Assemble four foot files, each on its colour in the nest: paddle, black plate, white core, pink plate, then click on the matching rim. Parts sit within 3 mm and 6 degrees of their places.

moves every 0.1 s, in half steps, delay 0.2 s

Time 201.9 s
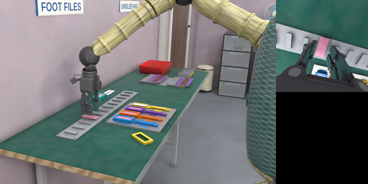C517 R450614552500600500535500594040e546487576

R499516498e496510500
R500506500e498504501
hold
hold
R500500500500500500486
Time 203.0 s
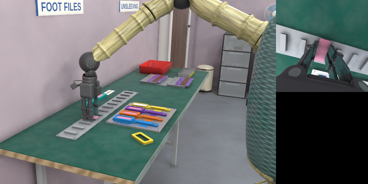C517 R450619552500600500535500594030e544490577

R514448511
R528440525e540458522
R552454543e554460540
R570474561e564464551
R578490568500500500500e565470554
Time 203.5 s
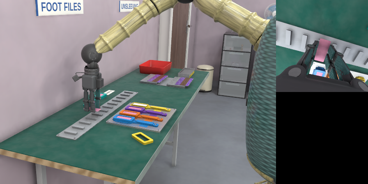C517 R453609555500600500535500594030e550483578

R581496570e564474553
R581500570e563478549
R581500570e567482547
R581500570e568484546
R580500568e568486545
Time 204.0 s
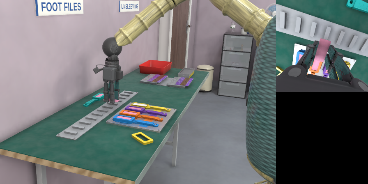C517 R473605572499600500534501594030e568475592

R574500564e564490542
R566504556e557494536
R553510547e544498526
R541516534e529504520
R522520521e511506510
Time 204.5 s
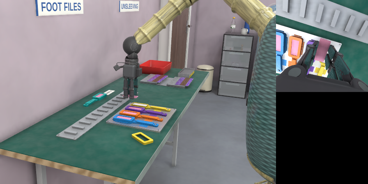C517 R494606590499600500534501594030e587471605

R507520506502500499500e495508504
hold
R499504498
hold
hold
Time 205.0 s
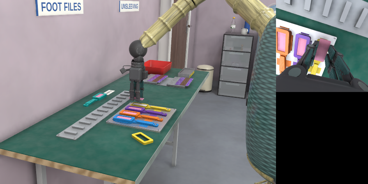C517 R500610595500600500534500594030e590473608

R511508495
R522516490
R522520490
R516518493
R509514496
